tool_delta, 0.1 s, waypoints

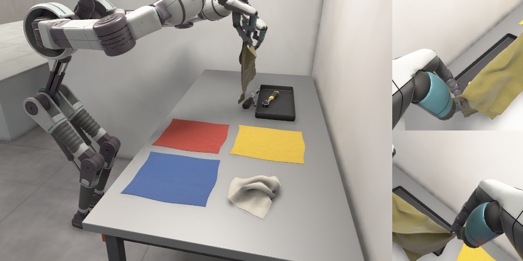R 205 243 1369, 11 99 -1, 99 -11 -6, 0, tips 12 56 149, 27 61 153, 9 56 79. L 285 331 1621, -7 100 3, -91 -8 41, 0, tips 23 -49 152, 26 -68 153, 9 -56 78. Base. Camera 1435, 0 44 90, 100 0 0

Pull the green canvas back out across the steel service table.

R502492507495500500500t512525489i504473485m500500500 L500508508504500500500t501482493i502517493m500501500 B500501500
